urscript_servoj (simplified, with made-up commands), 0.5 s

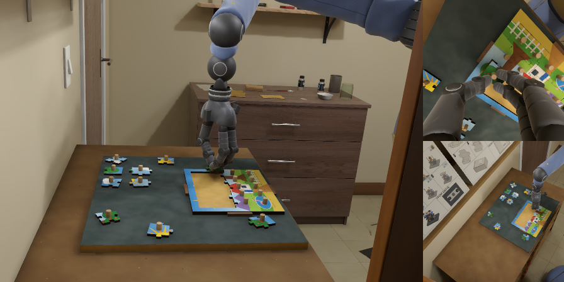R joints 107 40 -119 120 -68 3 39, 646 -204 71, 0 1 -100, -62 78 0, 4, tips 0 -14 176, 15 14 178, -15 10 178. Torso joints 725. Base. Camera 784 989 510, -10 -95 -30, -99 8 7
servoj([1.8747, 0.7067, -2.0784, 2.0989, -1.1902, 0.0441, 0.6723])
rq_move(248)
set_thumb([0.000, -0.014, 0.176])
set_index([0.015, 0.014, 0.178])
set_middle([-0.015, 0.010, 0.178])
set_torso([0.725])
set_base([0.000, 0.000, 0.0000])

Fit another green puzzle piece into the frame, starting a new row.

servoj([1.8619, 0.7079, -2.0826, 2.0948, -1.1858, 0.0347, 0.6676])
rq_move(250)
set_index([0.015, 0.014, 0.177])
set_middle([-0.015, 0.010, 0.177])
set_base([0.000, 0.000, -0.0007])
